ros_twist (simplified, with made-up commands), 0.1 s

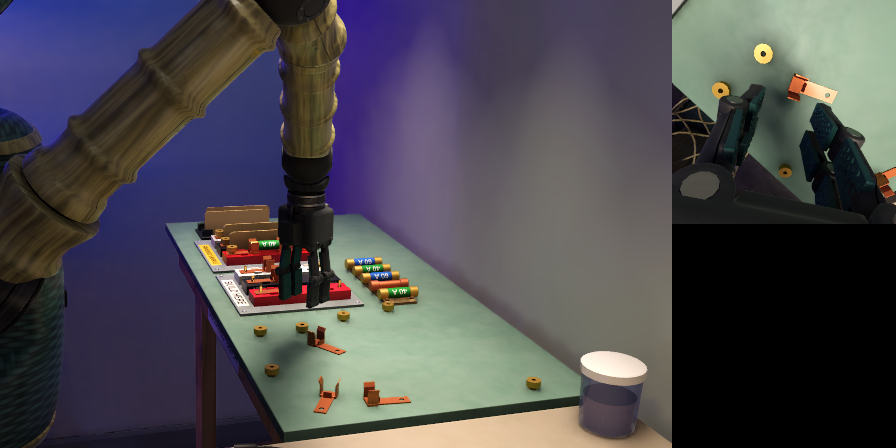R 594 -27 100, 1 0 -100, 46 -89 0, 47. Base. Camera -19 -1398 621, 42 87 -26, 90 -43 3

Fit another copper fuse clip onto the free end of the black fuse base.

twist: {linear: {x: -0.057, y: -0.256, z: 0.001}, angular: {x: -0.02, y: 0.00, z: 0.60}}
gripper: {position: 0.047}
cmd_vel: {linear: {x: 0.000, y: 0.000}, angular: {z: 0.00}}
